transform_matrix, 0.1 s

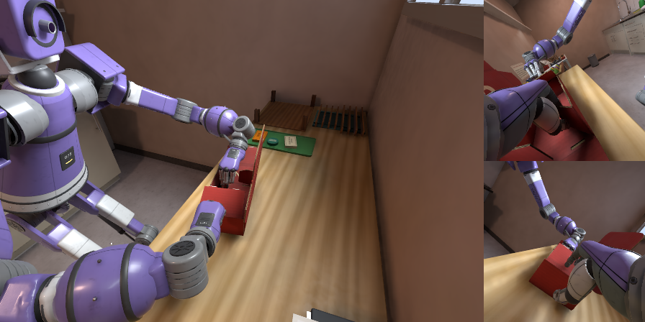R 532 -96 897, -2 48 -88, -5 88 48, 34, tips 15 17 124, 14 89 126, 6 44 74, -10 40 66. L 511 102 848, -11 -30 -95, 9 95 -31, 0, tips 10 -36 124, 18 -45 123, 6 -46 61, -10 -43 55. Base. Camera 690 -450 1372, -16 79 -59, 98 19 -2
right matrix: -0.999 -0.049 -0.023 0.532 -0.053 0.876 0.480 -0.096 -0.004 0.481 -0.877 0.897; gripper: 0.034; thumb: 0.015 0.017 0.124; index: 0.014 0.089 0.126; middle: 0.006 0.044 0.074; ring: -0.010 0.040 0.066
left matrix: -0.991 0.086 -0.106 0.511 0.114 0.946 -0.304 0.102 0.075 -0.313 -0.947 0.848; gripper: 0.000; thumb: 0.010 -0.036 0.124; index: 0.018 -0.045 0.123; middle: 0.006 -0.046 0.061; ring: -0.010 -0.043 0.055
base: 0.000 0.000 0.000

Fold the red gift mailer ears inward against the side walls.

right matrix: -0.998 -0.049 -0.026 0.533 -0.056 0.878 0.475 -0.093 -0.001 0.476 -0.879 0.894; gripper: 0.042; index: 0.014 0.102 0.123
left matrix: -0.990 0.082 -0.111 0.510 0.113 0.944 -0.309 0.099 0.079 -0.318 -0.945 0.835; thumb: 0.018 -0.068 0.110; index: 0.023 -0.022 0.109; middle: 0.006 -0.044 0.063; ring: -0.010 -0.042 0.056
base: 0.000 0.000 0.001
